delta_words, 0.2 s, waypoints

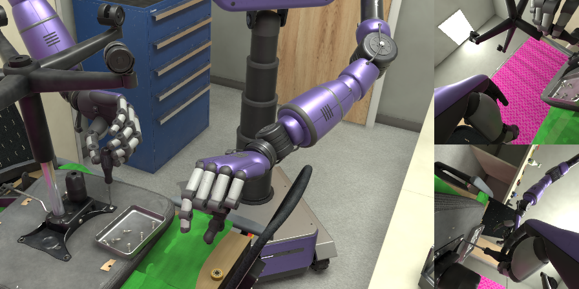R -278 699 1080, 1 20 -98, 100 -6 0, 26, tips 25 56 218, 37 107 219, 7 109 219, -21 102 213, -48 106 191. L -24 759 867, -33 66 -68, 53 72 44, 45, tips 27 -33 218, 27 -132 220, 11 -76 130, -17 -71 116, -37 -68 104. Camera 1605, 1 52 86, 100 -2 0

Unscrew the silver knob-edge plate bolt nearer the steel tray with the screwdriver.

R left 3 down 2 near 2 ccw 9 close 15t503528491i499483495m501490496 L right 0t500500500i500501500m500500500r500499500l500499500
